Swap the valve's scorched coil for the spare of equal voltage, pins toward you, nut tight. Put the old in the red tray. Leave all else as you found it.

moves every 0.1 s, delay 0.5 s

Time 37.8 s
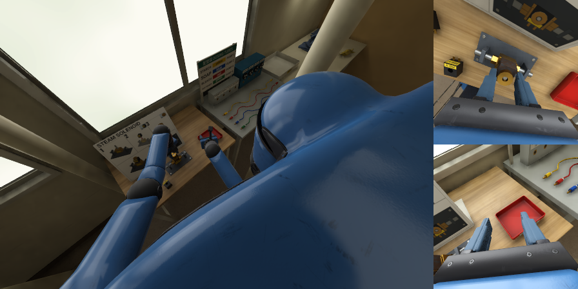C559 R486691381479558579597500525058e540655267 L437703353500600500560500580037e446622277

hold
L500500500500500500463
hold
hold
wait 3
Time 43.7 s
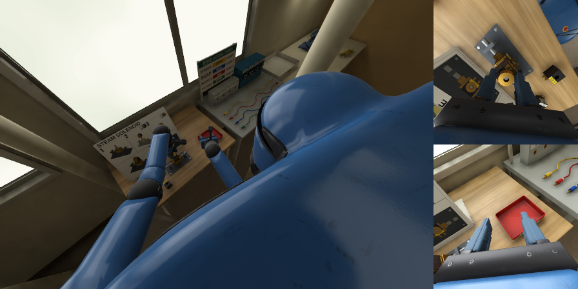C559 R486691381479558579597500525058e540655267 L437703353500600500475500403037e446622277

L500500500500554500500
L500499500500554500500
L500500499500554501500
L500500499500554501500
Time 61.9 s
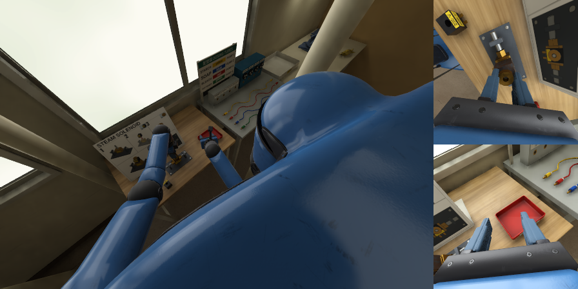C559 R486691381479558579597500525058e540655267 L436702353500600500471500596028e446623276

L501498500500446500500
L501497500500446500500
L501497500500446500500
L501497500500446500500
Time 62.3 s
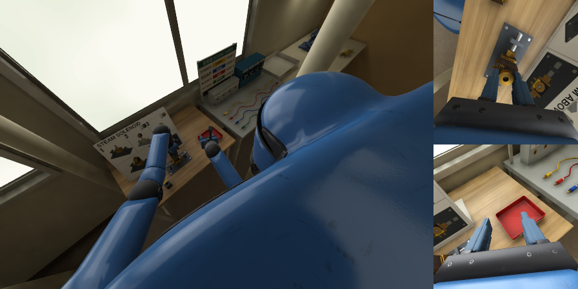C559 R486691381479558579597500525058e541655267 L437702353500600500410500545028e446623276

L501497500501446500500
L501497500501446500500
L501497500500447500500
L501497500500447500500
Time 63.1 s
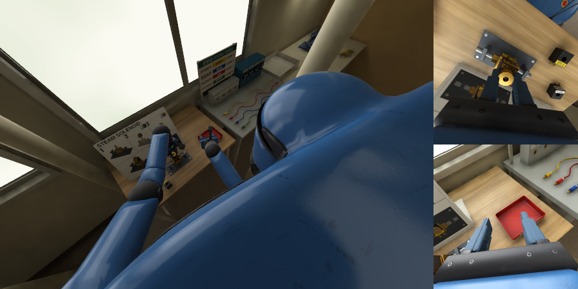C559 R486691381479558579597500525058e541655267 L437702353500600500462500408028e446623276

L499499500500447500500
L500500499500446500500
L500499500500458500500
L500499500500480500500
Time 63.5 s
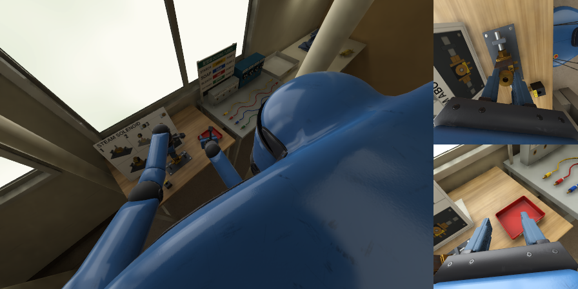C559 R486691382479558579597500525058e540655267 L437701353500600500541500409027e446624276

hold
L500500499
hold
hold
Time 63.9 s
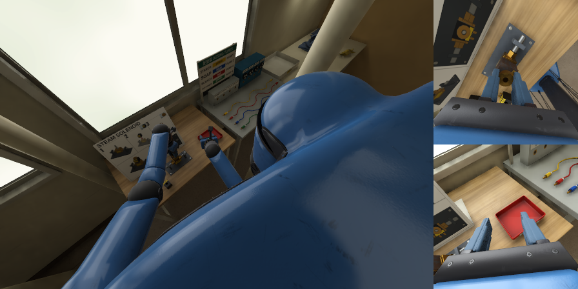C559 R486691381479558579597500525058e541655267 L437701353500600500595500467027e446623276

L500496499
R499499498500499500500 L500492499
R490500490500496500500 L495489498502499501500
R478500482500493500500 L488489496505498502500
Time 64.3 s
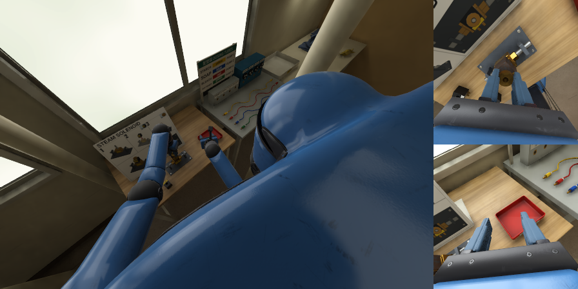C559 R486691381479558579597500525058e540655267 L436701353500600500599500485027e446623276

R468501474500490500500 L476490491509495503500
R463502469500487500500 L465491487514493505500
R460502467500486500500 L456492484517492507500
R459503466500486500500 L452492482518491508500
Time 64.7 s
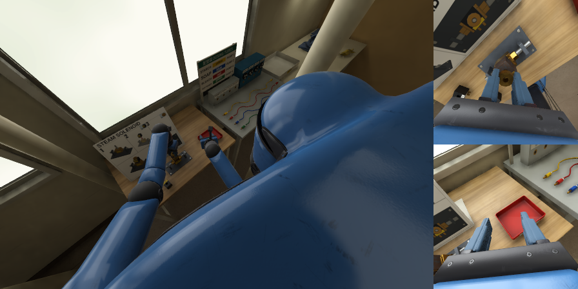C559 R486691381479558579597500526058e541655267 L436699353500600500599500484027e446624275

R459505466499486500500 L450493482519490508500
R460506467499486501500 L450493482520490508500
R462506469500487501500 L450493482520490508500
R465506471500488500500 L450494482519491508500
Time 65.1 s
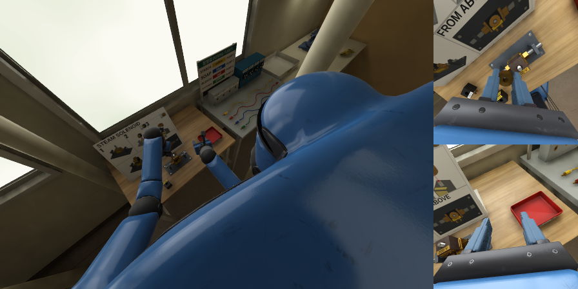C559 R473692371468558575592500540058e544655266 L426695350495599513599507492027e444636263

R474505478499490500500 L449494481519491508500
R483503486499494500500 L450494481520490508500
R492501493500497500500 L453495481519490508500
L457495483517492507500
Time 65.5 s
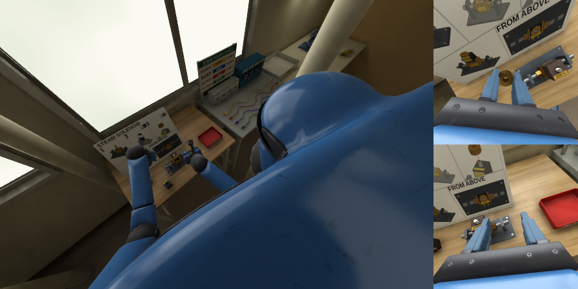C559 R455694357453558567582500558058e547655270 L405691342480590539598518509027e442647244

L468496487513494505500
L479498491508495504500
L490499496504497502500
hold
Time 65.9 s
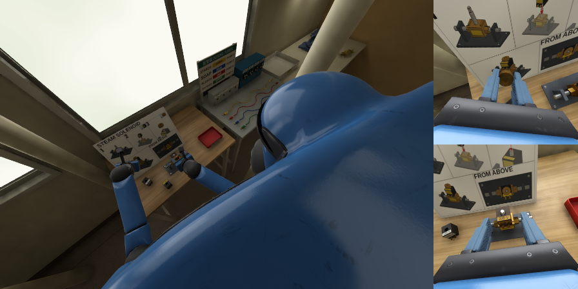C559 R444696347444558560573500568058e546655273 L383689334464572559593523529027e442653229

L500500500
hold
hold
hold
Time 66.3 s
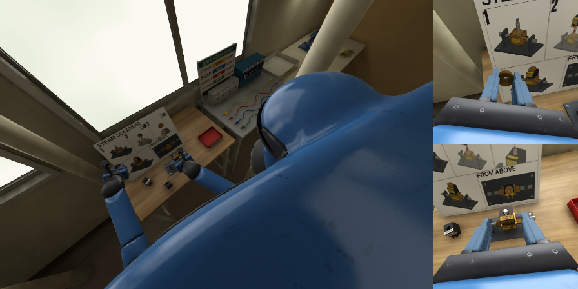C559 R443696347444558559572500569058e546655273 L368687328452556567587523543027e442654223

R496507503
R493515507
R490519510
R489521511
R490519511
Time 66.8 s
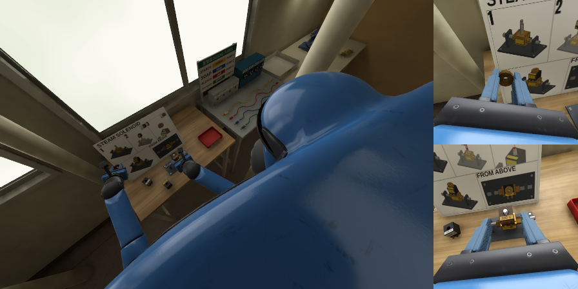C559 R443696346444558559572500569058e546655273 L367687328451555568587523544027e442654223

R492514509
R494508505
R497504503
R499501501
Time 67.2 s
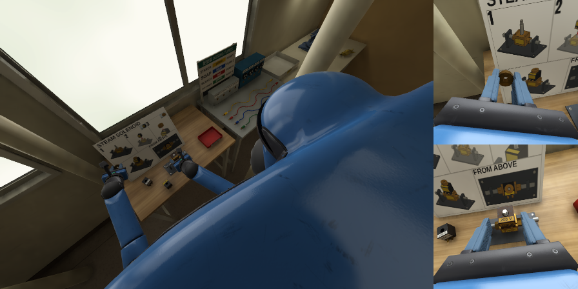C559 R439703350444558559572500569058e542656275 L367687328451555568587523544027e442654223

hold
hold
hold
R500500500500500500460
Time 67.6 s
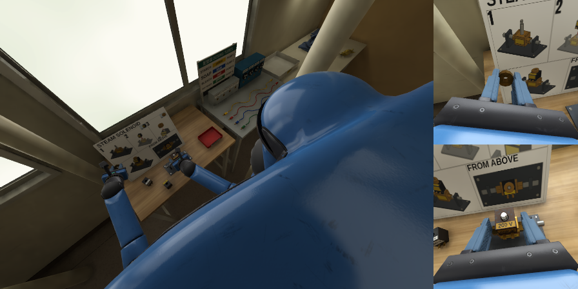C559 R436708353444558559572500569058e536656278 L368687328451555568587523544027e442654223

R500500500500500500460
R500500500500500500460
R500499500500500500460
R500499500500500500464
hold
R500496500
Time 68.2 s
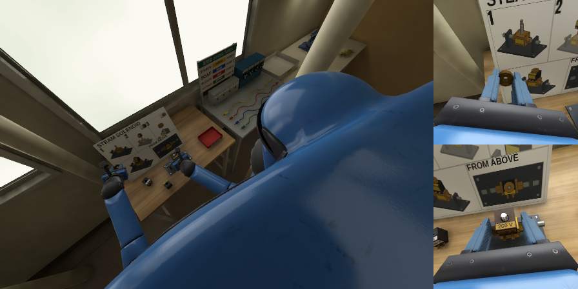C559 R436709353444558559572500569057e536657278 L367687328451555568587523544027e442654223

R500489500
R501482499
R501477499
R500476500
R500477500
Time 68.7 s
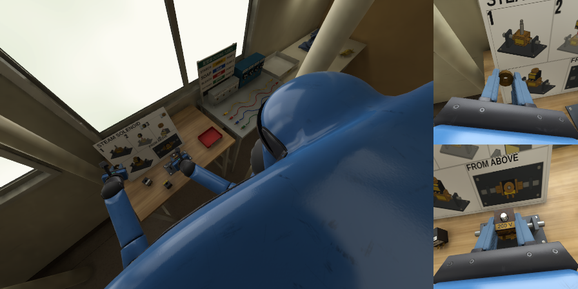C559 R436709354444558559572500569036e535657278 L367687328451555568587523544027e442654223

R500481500
R500487500
R501492500
hold
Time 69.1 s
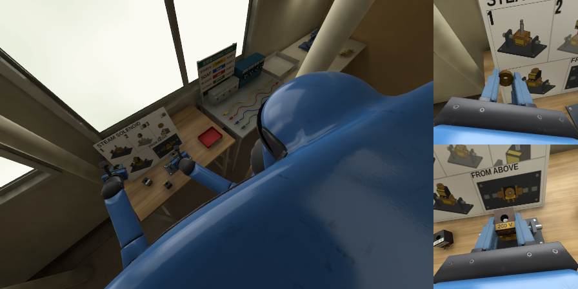C559 R436702353444558559572500569036e537656278 L367687328451555568587523544027e442654223

hold
hold
R510500509500503501500
R521501520500507501500
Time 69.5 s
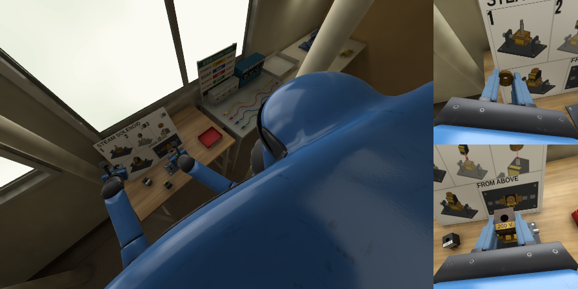C559 R436694354444558559572500569036e537656277 L368687328452555568587523544027e442654223

R529502528500510500500
R534504532501512500500
R537507534500512500500
R538508535500512500500
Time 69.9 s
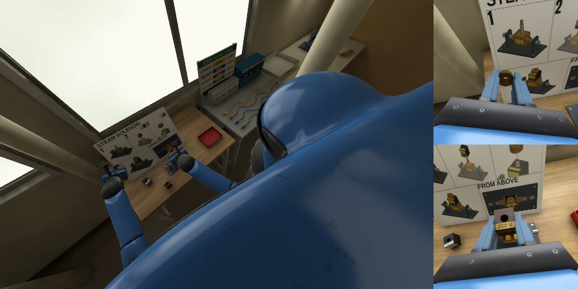C559 R437693354444558559573500569036e537656277 L367687328451555568587523544027e442654223

R537510535500513500500
R537512535501513499500
R537514534501512499500
R536516533500512500500
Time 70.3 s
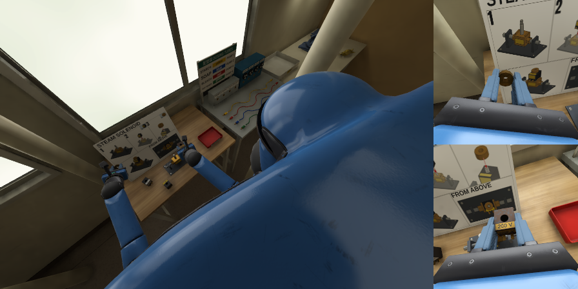C559 R450695367453558567582501557036e538656276 L367687328452555568587523544027e442654223

R536518532500512500500
R535519532500512500500
R533519530500511500500
R529518526500510500500
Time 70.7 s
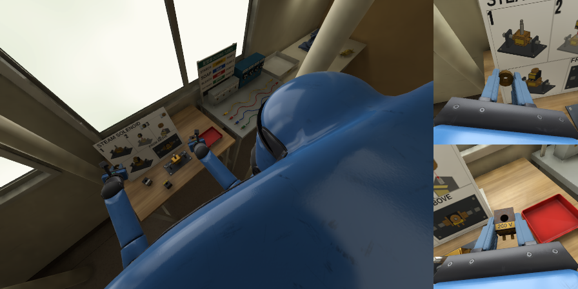C559 R466700382467558574591500541036e536656276 L368687328452555568587523544027e442654223

R521514519500507499500
R514509512500505499500
R507504505
R502500501
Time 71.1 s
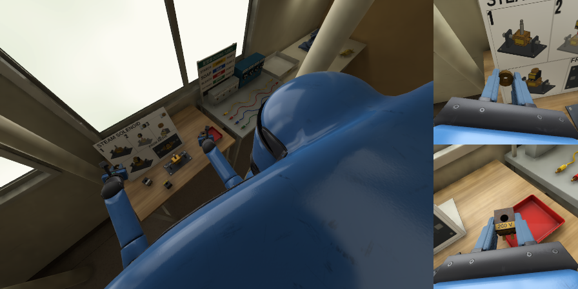C559 R482708396480558579597501524036e532657281 L367687328452555568587523544027e442654223

hold
hold
R500506500
R500513500
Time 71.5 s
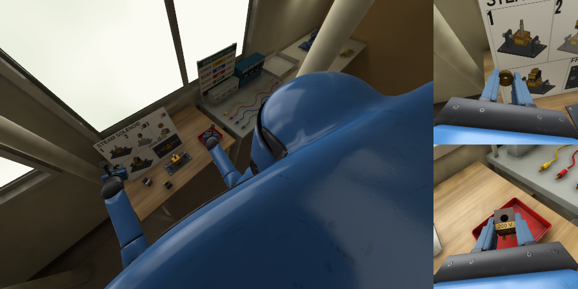C559 R490714404488558580599500515036e529656287 L367687328452555568587523544027e442654223

R500516500501500500500
R500517499
R500515499
R500510499
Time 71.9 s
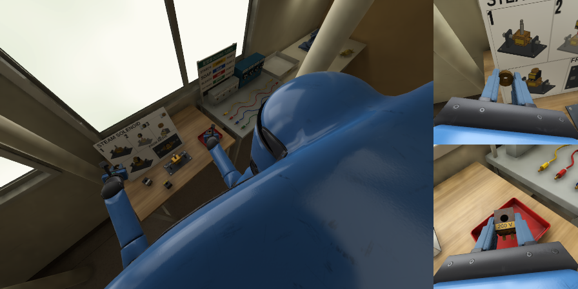C559 R490714404488558580599500515036e529656287 L367687328451555568587523544027e442654223

R500506500
R500503500
hold
hold
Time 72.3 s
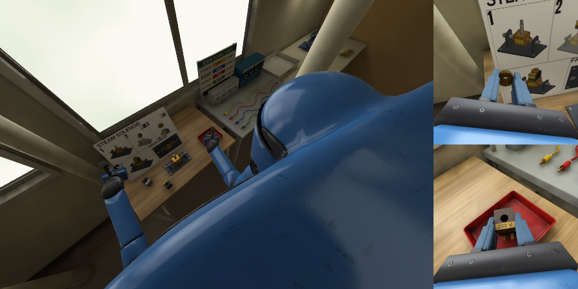C559 R490722404488558581599500515036e528656289 L367687328451555568587523544027e442654223

R501501499500500500523
hold
hold
hold
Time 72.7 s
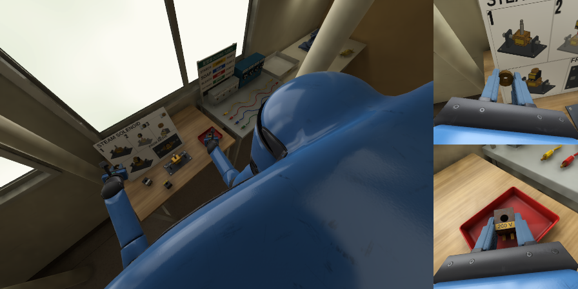C559 R490724404488557581599500515036e527656291 L367687328451555568587523544027e442654223

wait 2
R500494497
R501486491
R500480484499499500500
R496477478497498499500
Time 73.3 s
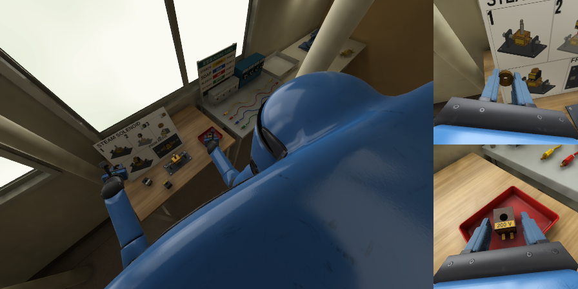C559 R490725404488558581599500515059e527656291 L367687328451555568587523544027e442654223

R487481471495496497500
R478489464492493495500
R470495460489491494500
R465498458488490493500
